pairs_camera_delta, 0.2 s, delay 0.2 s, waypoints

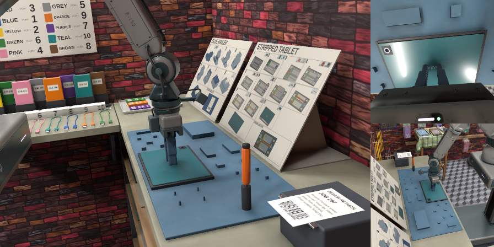R -35 86 910, 7 96 28, 24 25 -94, 20. Base. Camera 359, -8 -96 -28

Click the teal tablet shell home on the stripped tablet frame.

position x=-5 y=-55 z=-16 rotation rx=+0.0 ry=-0.1 rz=+0.0 | base forward=+0 left=+0 turn_left=+0.0
